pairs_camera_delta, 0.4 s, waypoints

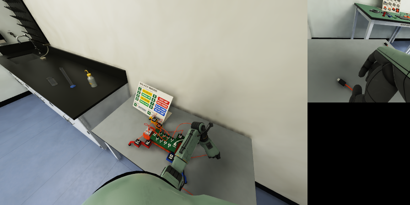R 429 363 769, 32 56 76, 38 66 -65, 12, tips 23 34 129, 23 78 130, 8 53 90, -14 49 79. Base. Head -24 44. Camera 869, 0 -72 -69

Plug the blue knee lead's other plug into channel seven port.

position x=+17 y=+22 z=+32 rotation rx=+2.7 ry=+10.5 rz=-1.4 index index_x=+0 index_y=+0 index_z=+0 middle middle_x=+0 middle_y=+0 middle_z=-1 ring ring_x=+0 ring_y=+0 ring_z=-1 | base forward=+0 left=+0 turn_left=+0.0
